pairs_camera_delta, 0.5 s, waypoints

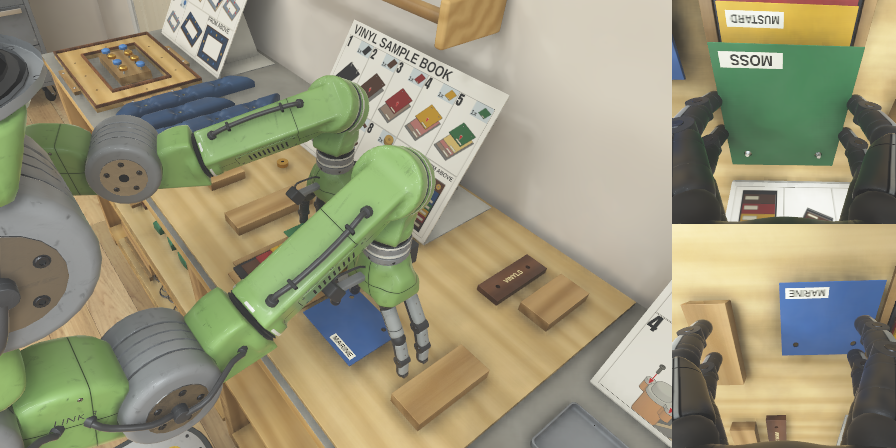R 58 143 720, -2 75 66, -59 -54 60, 126, tips 18 -74 146, 18 74 147, -18 74 147, -18 -74 146. L -6 17 904, -3 75 66, -60 -54 59, 114, tips 18 66 148, 18 -64 148, -18 -64 148, -18 65 148. Base. Camera 1447, 2 -75 -66

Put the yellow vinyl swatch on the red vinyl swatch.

R: position x=+0 y=+0 z=+0 index index_x=+0 index_y=+0 index_z=+0 middle middle_x=+0 middle_y=+0 middle_z=+0 ring ring_x=+0 ring_y=+0 ring_z=+0 | L: position x=+0 y=+11 z=+10 grip=-15 thumb thumb_x=+0 thumb_y=-21 thumb_z=+3 index index_x=+0 index_y=+36 index_z=+2 middle middle_x=+0 middle_y=+36 middle_z=+2 ring ring_x=+0 ring_y=-39 ring_z=+2 | base forward=+0 left=+0 turn_left=+0.0
